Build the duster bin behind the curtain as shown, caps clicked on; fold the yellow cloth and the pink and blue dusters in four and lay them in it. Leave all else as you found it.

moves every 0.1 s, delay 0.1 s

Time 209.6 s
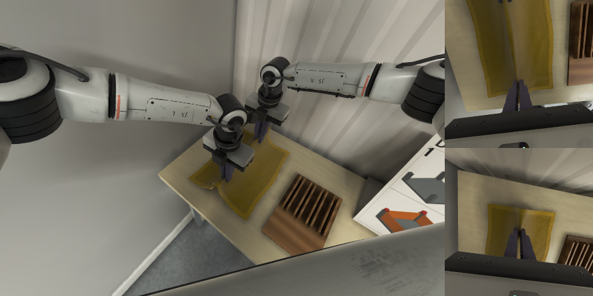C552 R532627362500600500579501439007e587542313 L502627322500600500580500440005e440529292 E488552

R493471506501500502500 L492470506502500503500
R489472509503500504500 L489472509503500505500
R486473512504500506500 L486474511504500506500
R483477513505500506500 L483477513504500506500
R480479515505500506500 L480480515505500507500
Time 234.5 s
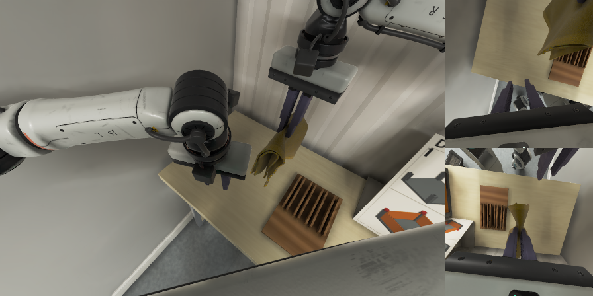C552 R537580326500600500422500563010e606525301 L496599303505599516596500473034e418545288 E488552

R508499491500483500500
R508498491500482500500
R508498491499482500500
R509498491499483499500
R508498491500483499500
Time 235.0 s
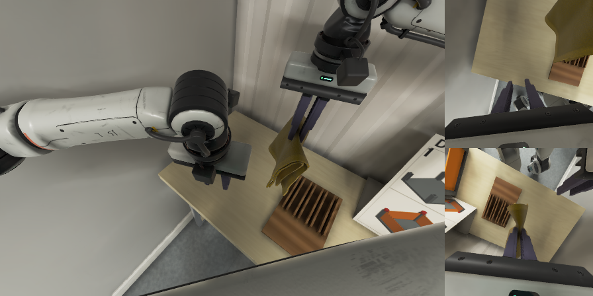C552 R541579321500600499406500534009e611526298 L496599303505599516596500473034e418545288 E488552

R507498492500485500500
R506499493500487500500
R505499495500490500500
R503499497500493500500
hold
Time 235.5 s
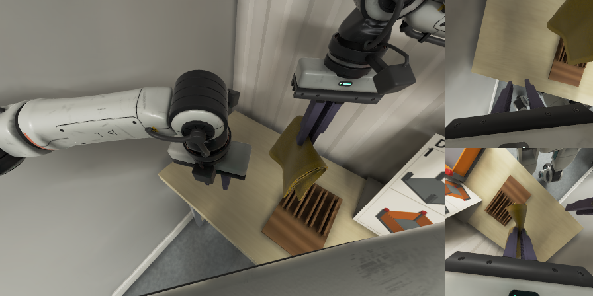C552 R545579317500600500401500511009e614527294 L496599303505599516596500473034e418545288 E488552

hold
hold
hold
hold
R500500500500499500500
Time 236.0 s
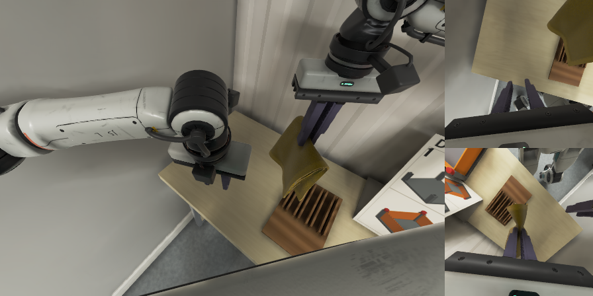C552 R545579317500600500400500510009e615527294 L496599303504599516596500473034e418545288 E488552

hold
hold
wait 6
Re500491498
Re502483495
Re501480494
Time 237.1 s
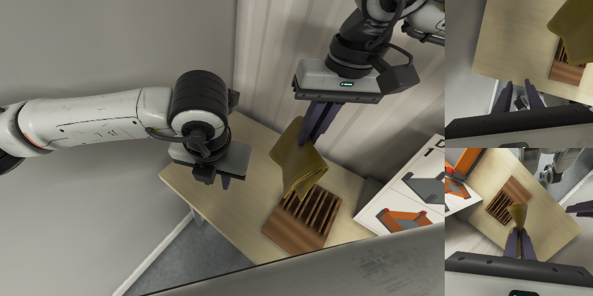C552 R545579317500600500400500509009e615525294 L496599303504599516596500473034e418545288 E488552

Re502480493
Re500478493
Re500479493
Re498479493
Re497478493
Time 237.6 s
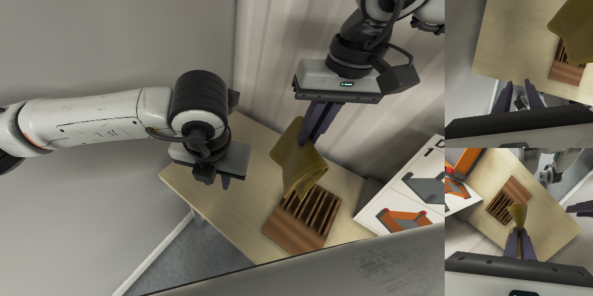C552 R545579317500600500400500510009e615514290 L496600303504599516596500473034e418545288 E488552

Re496477492
Re495477492
Re494476491
Re492474491
Re490474490
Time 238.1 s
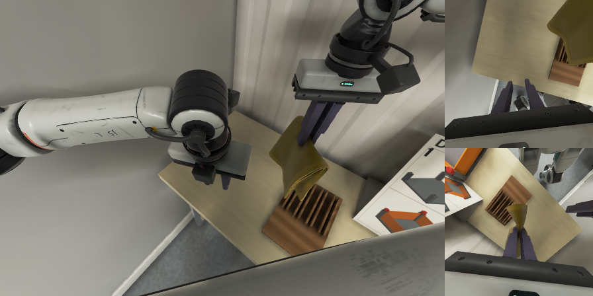C552 R545579317500600500400500510009e612501286 L496599303504599516596500473034e418545288 E488552

Re490476491
hold
hold
hold
hold
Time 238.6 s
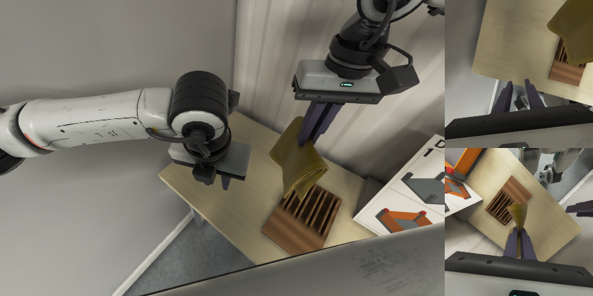C552 R545579317500600500400500510009e609493283 L496600303504599516596500473034e418545288 E488552

hold
hold
B500500497
B500500489
B500500478
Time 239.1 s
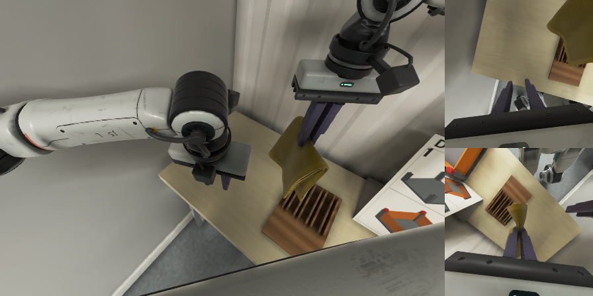C552 R545579317500600500400500509009e609493283 L496600303505599516596500473034e418545288 E488552

L501500500 B500500468
R501500500 B500500458
B500500449
R501500499500500500500 B500500442
B500500436
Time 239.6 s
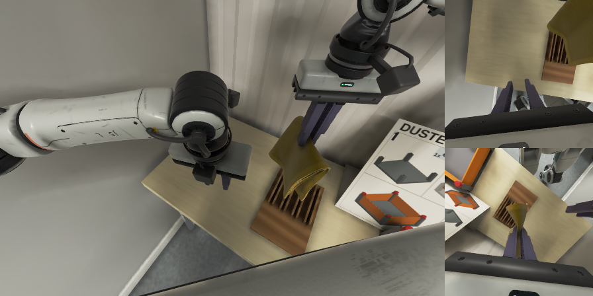C552 R545579317500600500400500509009e609493283 L496600303505599516596500473034e419545288 E488552

L501500500 B500500430
R500499500500501500500 B500500425
B500500422
B500500421
R500500500 B500500421
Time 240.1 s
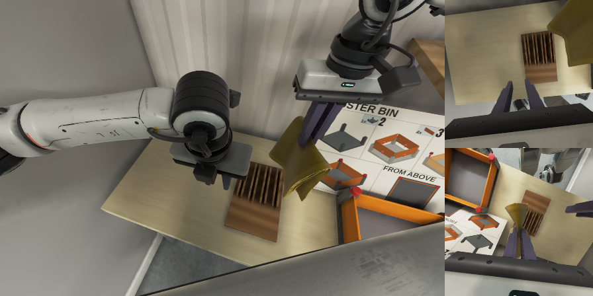C552 R545579317500600500400500510009e609493282 L496600303504599516596500473034e419545288 E488552

B500500422
B500500425
B500500429
B500500434
B500500440
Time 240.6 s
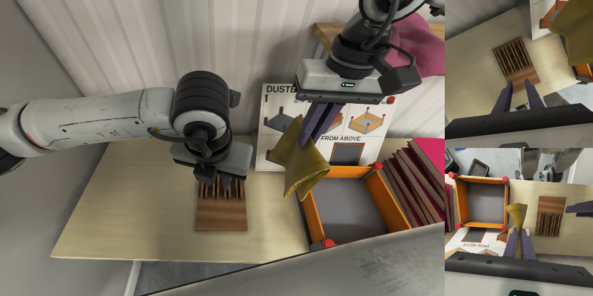C552 R545579317500600500400500510009e609493282 L496600303504599516596500473034e419545289 E488552

B500500447
B500500456
L499500500 B500500465
B500500475
R499500500 B500500486
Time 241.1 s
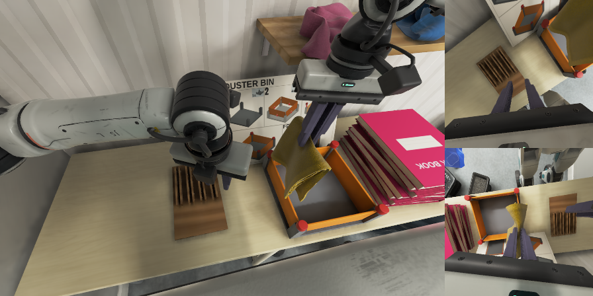C552 R545579317500600500400500510009e609493282 L496600303504599516596500473034e419545288 E488552

R498500501 L499500500
hold
hold
hold
hold
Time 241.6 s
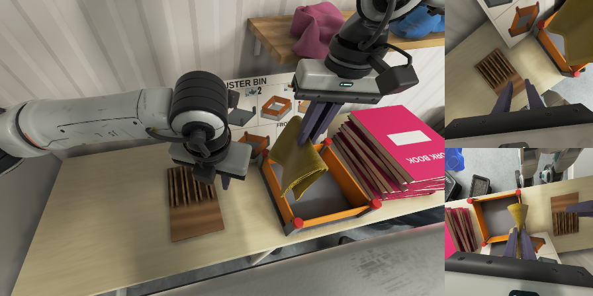C552 R545579317500600500400500510009e609493283 L496600303504599516596500473034e418545288 E488552

hold
E486498
E459495
E428490
E409487
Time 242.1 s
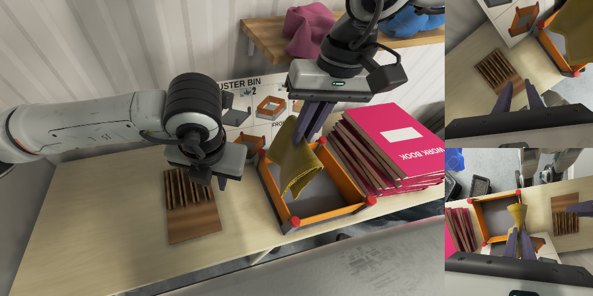C551 R540579319500600500400500504009e606493289 L492600302504599517598500478034e415545284 E485551

E409487
E431490
hold
hold
hold
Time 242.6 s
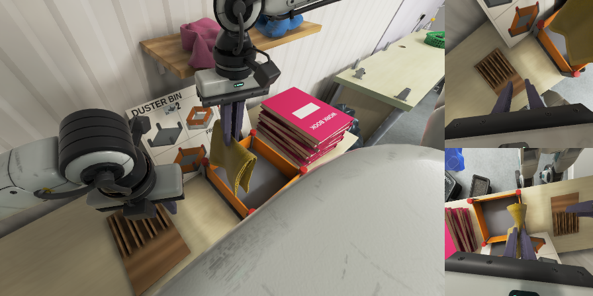C548 R502580328500600500407500464009e575494326 L464601293497599517598500519034e402546245 E461548

hold
hold
hold
hold
hold
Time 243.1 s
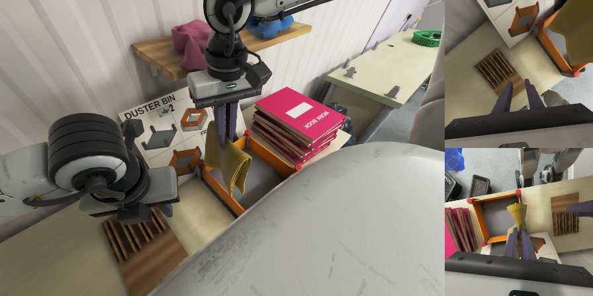C548 R500580328500600500408500462009e573494327 L463601292496599517598500521034e402546243 E460548

hold
hold
hold
hold
hold
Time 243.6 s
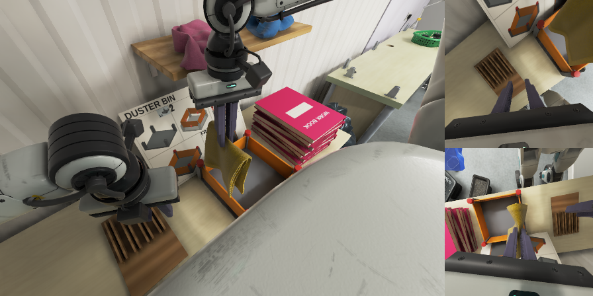C548 R500580328500600500408500462009e573494327 L463601292496599517598500521034e402546243 E460548

hold
hold
hold
hold
hold
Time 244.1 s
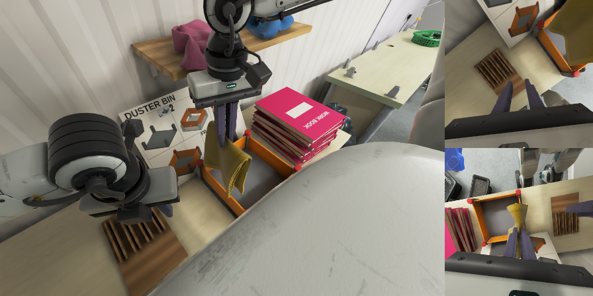C548 R500580328500600500408500462009e573494327 L463601292496599517598500521034e402546243 E460548

hold
hold
hold
hold
hold
